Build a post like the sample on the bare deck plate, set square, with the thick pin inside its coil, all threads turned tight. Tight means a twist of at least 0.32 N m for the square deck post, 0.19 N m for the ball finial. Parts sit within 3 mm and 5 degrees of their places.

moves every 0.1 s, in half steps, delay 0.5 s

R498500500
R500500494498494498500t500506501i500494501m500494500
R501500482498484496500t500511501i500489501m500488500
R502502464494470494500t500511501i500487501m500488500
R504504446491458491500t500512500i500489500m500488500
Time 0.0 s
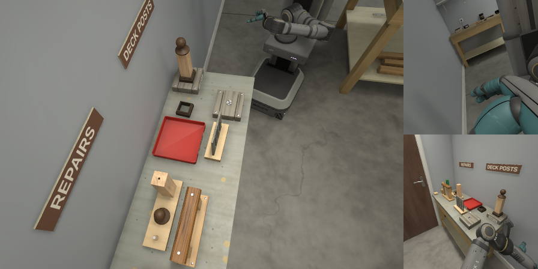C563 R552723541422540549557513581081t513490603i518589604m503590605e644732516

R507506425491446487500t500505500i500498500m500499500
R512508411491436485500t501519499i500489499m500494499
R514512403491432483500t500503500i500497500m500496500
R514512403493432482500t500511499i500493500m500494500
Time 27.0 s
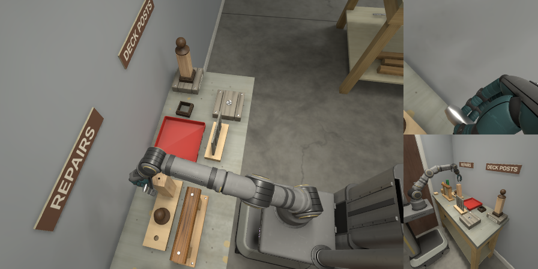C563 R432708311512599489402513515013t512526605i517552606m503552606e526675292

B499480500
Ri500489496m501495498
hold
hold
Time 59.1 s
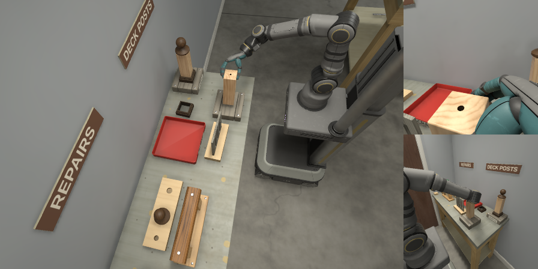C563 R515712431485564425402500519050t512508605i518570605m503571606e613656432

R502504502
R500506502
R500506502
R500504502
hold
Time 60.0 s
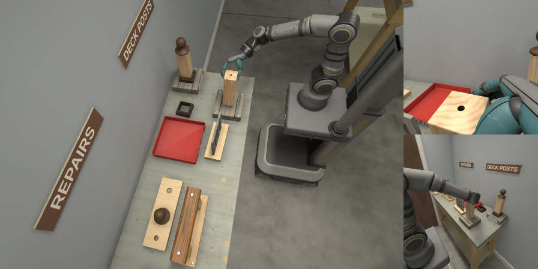C563 R515714431484564425402500521050t512508604i518570605m503571606e614656431

hold
hold
R504498502500514500500
R506498502500530500500
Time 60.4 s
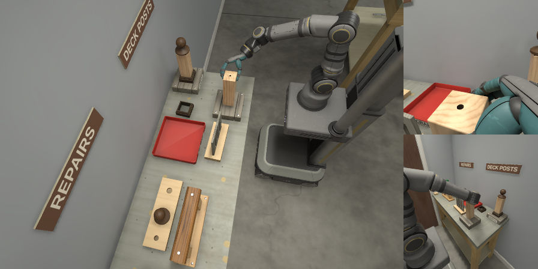C563 R515714431484564425402500521050t513510605i518572605m503572606e614656431

R508498501500542500500
R508498499500546500500
R508498499500546500500
R508498499500544500500
R508498501500530500500
R506498502500516500500
hold
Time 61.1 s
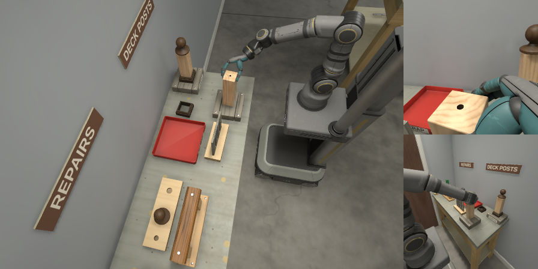C563 R515714431471564429407500537050t513510605i518572605m503572606e622655430

hold
hold
R502496502
hold
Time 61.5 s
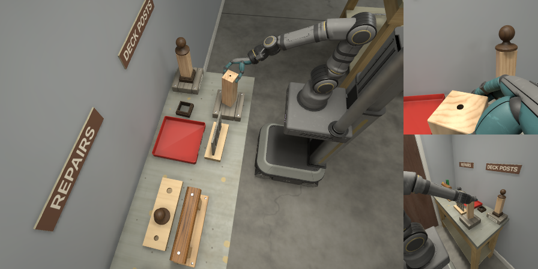C563 R516714430456564437418500558050t513510605i518572605m503572606e629656429

hold
hold
hold
hold
hold
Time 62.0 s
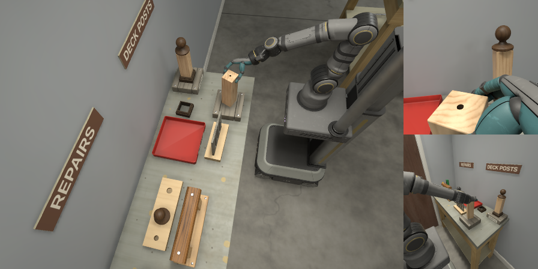C563 R516714430455564438419500559050t513510605i518572605m503572606e629656429

hold
R502498502t502527495i499482498m500488498
R502498504500498500500t500508500i500495500m500496500
Rt500499500i500501500m500501500
R502498502502498500500t500499500i500501500m500501500
R494494500514494499500t500499500i500502500m500502500
R484490497526486498500t500498500i500502500m500502500
R478484495534480498500t500493499i500506500m500506499
R478478495538478499500t500487499i500511500m500510499
R484476493538478501500t501484498m500514499
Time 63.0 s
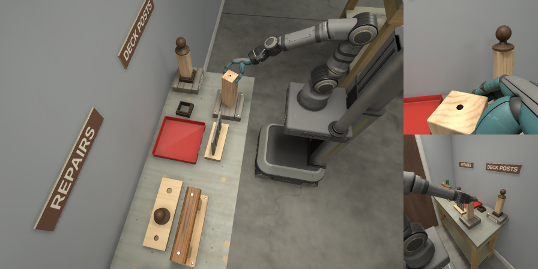C563 R516714430456564437419500558053t513508605i518574605m503574606e629656429

R489476487538476503500t501484496i499508498
R489476481537476508500t500494499
R484478473537474512500t500501500m501501500
R472482466537474514500i500503499
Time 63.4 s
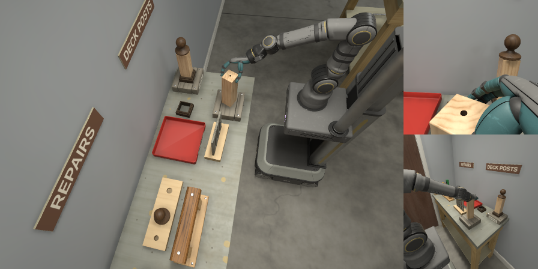C563 R514712430461574444414493550065t512501604i518578606m503578606e627656428

R457486463535474514500t500502501
R440492478525482510500
R430496499
R432500531
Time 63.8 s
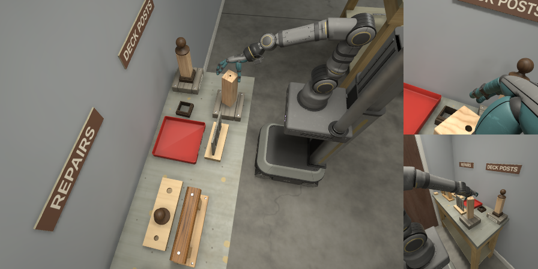C563 R511709428466584458408480534081t513486602i517586605m503590605e626655428

R443502554t497505502
R469502574t496505502
R495500580t493503501
R527500576t492500500
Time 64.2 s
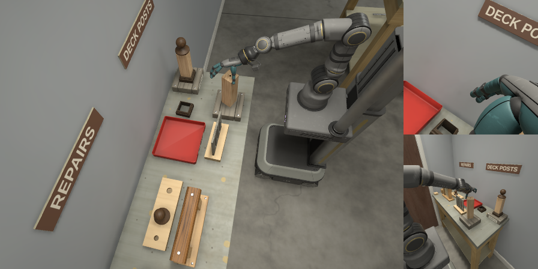C563 R504706423465589470407469516081t514486602i517588605m504590605e622655428

R550500561t493498499
R570502533t495495498
R577500507t497493498
R571502475t499492498
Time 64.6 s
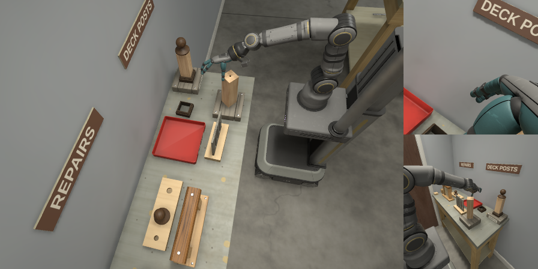C563 R495707433465589470407468516081t516493605i518588605m504590605e611656430

R557502452t502493498
R532502434t504494498
R505502425t505495499
R473502432t506498500
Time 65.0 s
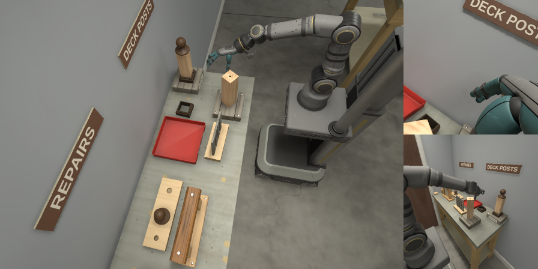C563 R504707440464588470407468516081t509495604i518588605m504590605e616655430

R448502443
R430502469t506503502
R424500495t504505502
R428500527t502507503
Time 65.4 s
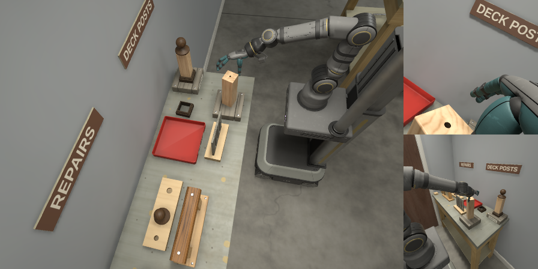C563 R513707432464588470407468516081t507487602i518588605m504589605e627656428

R441500552t498507503
R465500573t496507502
R491500581t493505501
R523500577t491502500
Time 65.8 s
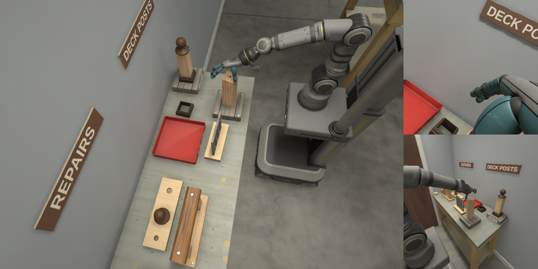C563 R504708423465589470407468516081t515483601i518588605m504589605e622655427

R548500563t492499499
R569500538t494496499
R577500511t496493498
R573502481t498492498
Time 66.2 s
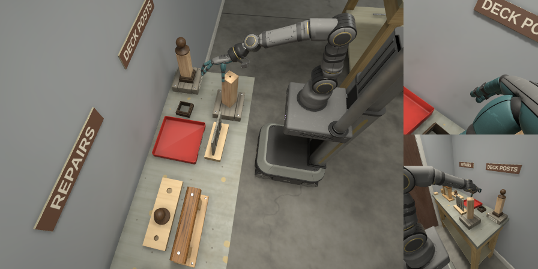C563 R495708430465589470407468516081t519492604i518588605m504589605e611656429

R559502456t501491497
R534502436t503492498
R509502427t505494499
R477502429t506497500
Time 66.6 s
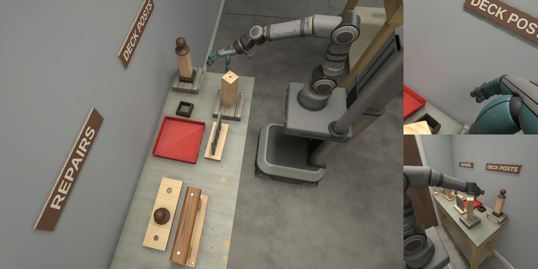C563 R503708440464588470407468516080t510496605i518588605m504589605e615655430

R452502441t507500501
R433502464t506502501
R423502489t505505502
R427502521t502506503
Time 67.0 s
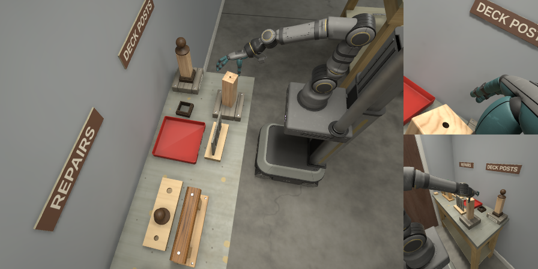C563 R513708431464588470407468516081t508486602i518588605m504589605e627656426

R437500548t499507503
R463500571t496507502
R487500579t493505502
R519500577t492502500
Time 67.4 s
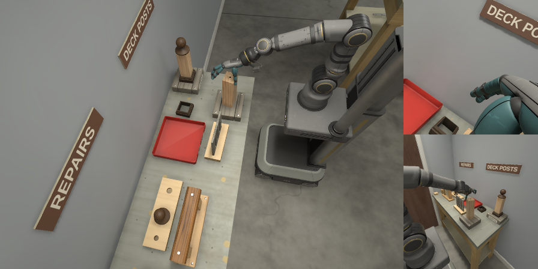C563 R503709423465589470407468516081t516484601i518588605m504589605e619655427

R545500567t491498499
R565500544t492496499
R575502515t495493498
R573502483t498492497
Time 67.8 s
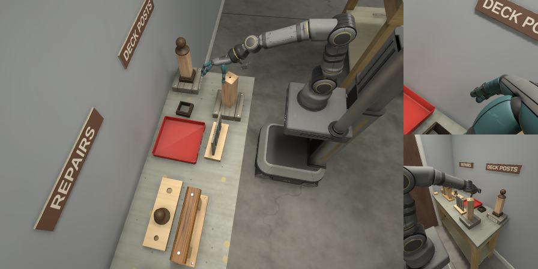C563 R495709430465589470407468516081t520492604i518588605m504589605e611656429

R561502458498498498500t501493497
R536506435487490493500t502494498
R511508429477482486500
R501508448469474480500t504498500
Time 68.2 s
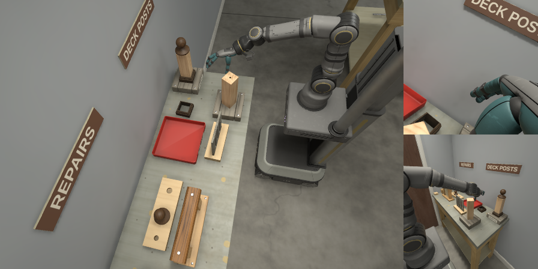C563 R503709440464588470407468516081t510495605i518588605m504589605e614655430

R502502476466472478500t504501501
R506496502464472478500t504502501
R507494516466472478500t502503502
R503494522466470478500
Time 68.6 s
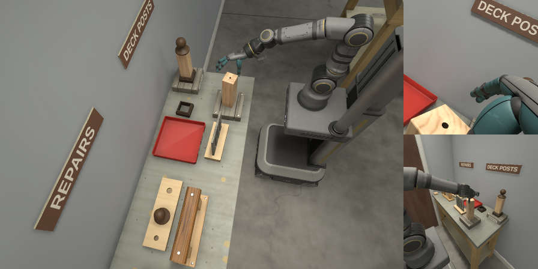C563 R512710433467588466406470515081t507488601i518588605m504589605e625655427

R502496526468468478500
R496496530468466478500t502501501
R492496531471468480500
R492496525479478485500t501500500
